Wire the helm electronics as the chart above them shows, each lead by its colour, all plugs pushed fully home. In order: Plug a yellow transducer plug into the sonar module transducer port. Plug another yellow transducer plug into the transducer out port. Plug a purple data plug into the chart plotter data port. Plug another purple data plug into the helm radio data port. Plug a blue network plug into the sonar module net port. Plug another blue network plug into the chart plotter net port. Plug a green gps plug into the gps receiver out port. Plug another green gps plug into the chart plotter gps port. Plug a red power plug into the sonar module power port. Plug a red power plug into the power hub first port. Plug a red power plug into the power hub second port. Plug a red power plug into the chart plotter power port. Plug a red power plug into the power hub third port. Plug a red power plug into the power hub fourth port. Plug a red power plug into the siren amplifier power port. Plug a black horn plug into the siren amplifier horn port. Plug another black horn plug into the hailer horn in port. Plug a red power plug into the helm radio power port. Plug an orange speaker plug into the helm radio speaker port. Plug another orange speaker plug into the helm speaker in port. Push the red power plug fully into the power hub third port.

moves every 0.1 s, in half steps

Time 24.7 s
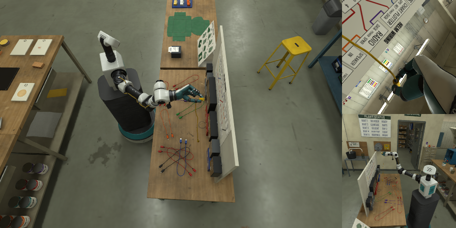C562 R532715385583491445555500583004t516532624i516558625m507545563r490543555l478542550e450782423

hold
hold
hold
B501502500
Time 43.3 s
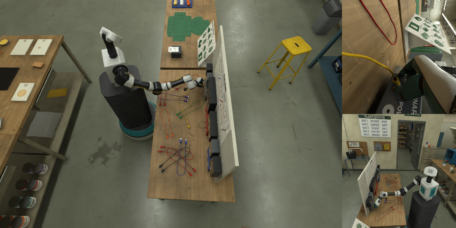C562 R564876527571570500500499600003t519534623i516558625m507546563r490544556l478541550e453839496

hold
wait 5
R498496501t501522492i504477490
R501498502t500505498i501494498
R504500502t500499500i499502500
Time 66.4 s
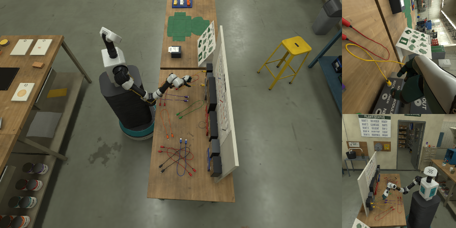C562 R529849512561579502502496600019t515523624i515571626m506543574r490540566l478539559e438853476

R432576409495502517500
R434574412495502517500
R447560427496502514500
R460542447496502511500
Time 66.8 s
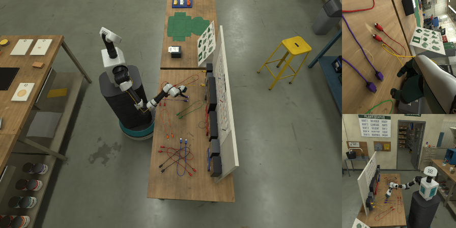C562 R516865494552585498504500600019t515523624i515571626m506543574r490540566l478539559e424852450

R477522472
hold
hold
hold
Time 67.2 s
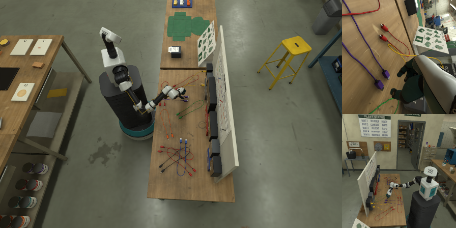C562 R514867491550586497505501600019t515523624i515571626m506543574r490540566l478539559e421850444

hold
hold
R503514500499506486500
R507532502497512471500
R508548504497516461500
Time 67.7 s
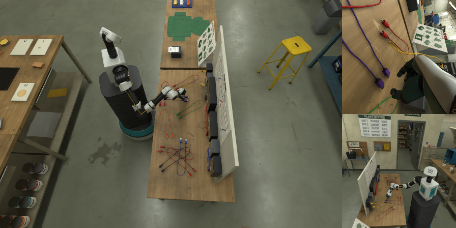C562 R515870491557582495508501600019t515523624i515571626m506543574r490540566l478539559e417853445

R511550504495516458500
R507548502495512465500
R504540502496510475500
R503532500499506486500
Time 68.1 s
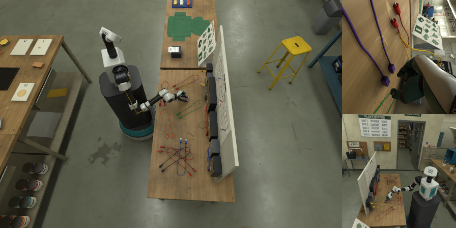C562 R518879491574566487517500598019t515523624i515571626m506543574r490540566l478539559e405861454

R500530503
R498526501
R498524501
R498518501
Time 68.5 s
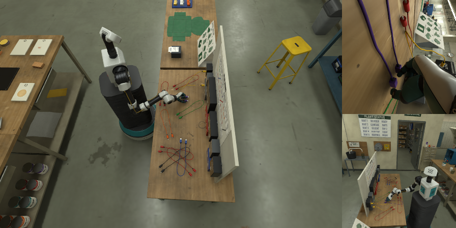C562 R518885491575564486518500598019t515523624i515571626m506543574r490540566l478539559e403863456

R498512501
hold
R500498503
hold
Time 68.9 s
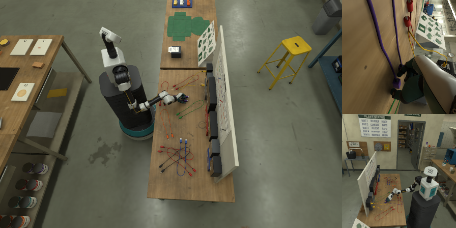C562 R518887491575564486518500598019t515523624i515571626m506543574r490540566l478539559e402863457

hold
R498498501
hold
Rt501500500
hold
R498500501
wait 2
R498498501t501505500i500493500
R498496501
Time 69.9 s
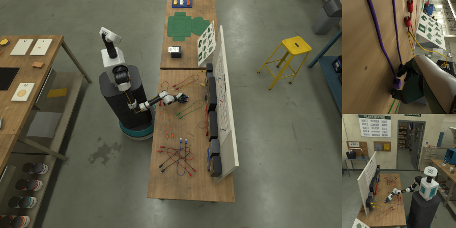C562 R518887491575564486518500598018t514523624i515570626m506543574r490540566l478539559e402863457

Rt501505500i501493500
Rt501505500i501493500
Ri501493500
Rt500504500i501492499
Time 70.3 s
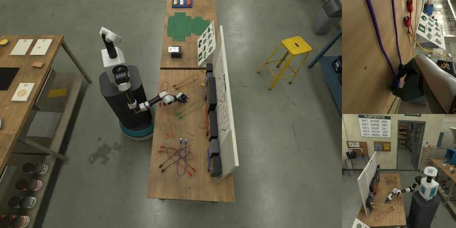C562 R518887491575564486518500598008t515530624i515562626m506543574r490540566l478539559e402863457

Rt500504500i501492499
Rt500501500i500496499
Rt502514495i503484494m500500499r500500499l501500499
Rt503527489i505473487m500500497r500500497l501500497
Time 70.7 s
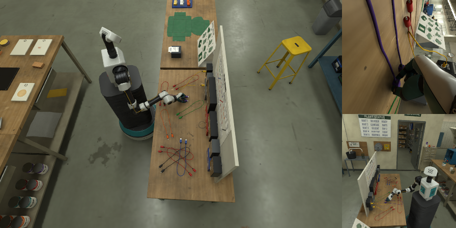C562 R518887491575564486518500598004t515531624i516558626m506543574r490540565l479539559e402863457

Rt502524491i504478490
Ri504477489m500500497r500500497
Rt503526489i504473487m500500497r500500497l500500498
Rt505529488i505470485m500500497l501500498
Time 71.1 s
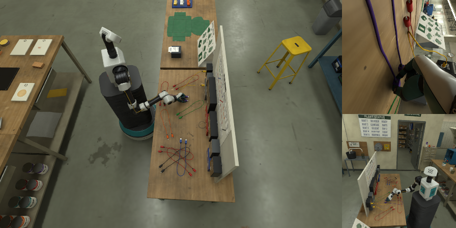C562 R518887491575564486518500598003t514532624i516558626m506544570r490540562l479540556e402863457

Rt505528488i505472486m500500497r500500497l501501498
Rt505525490i505475488m500500497r500500497l500501498
Rt503516494i503483493m500500497l500500498
R501490502t503515495i503483494m500500497r500501497l500500498
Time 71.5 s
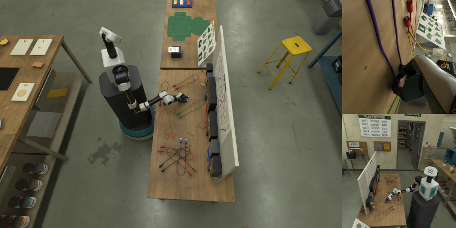C562 R518887491575564486518500598004t515532624i516558625m506544566r490540559l479540553e402863457

R501474502m500500497l500501498
R495454504498496501500i503484494
R485436510498492504500
R468418518498484510500m500501499r499502499l500501499
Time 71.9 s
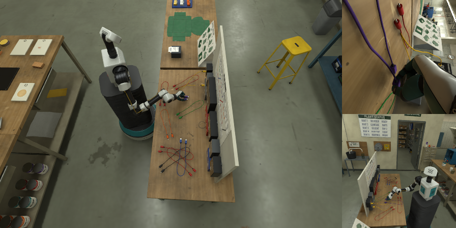C562 R516878492574566488515501599004t515531624i516558626m507544564r490541557l478541551e404861454

R452402526497474515500
R439394533495466519500t503518494i503482493
R435390537495464522500t503522492i503479490
R436388538496464521500t503525490i503475488
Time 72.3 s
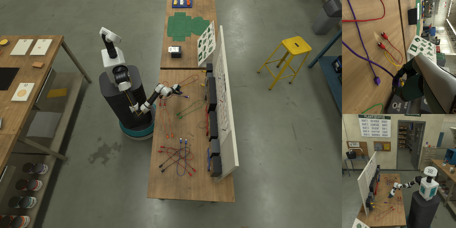C562 R506861497568573500496504600004t515532624i520557626m507545563r490543556l478542551e412852441

R439386539495466519500t504528489i502472486
R440384538495466517500t507531486i500470483
R442382536496468514500t509534484i504467481
R448378531498470510500t509535484
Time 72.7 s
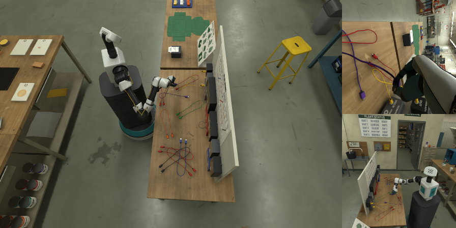C562 R492836505557581513470506595004t515532624i516557625m507545563r490543556l478542551e425838432

R456376528499474506500i507468482
R462372523503476500500
R468370518506480495500
R473368514508484488500
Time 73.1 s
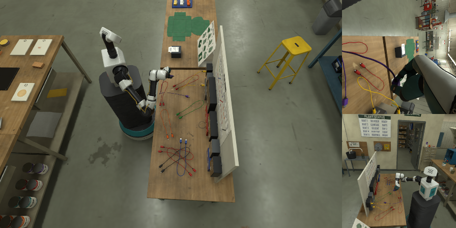C562 R485811509556580522456505590004t518532624i516557625m507545563r490543556l478542551e437824430

R478368510509488482500
R480368511510490477500t503535483
R483368508512494473500
R485370510515496470500
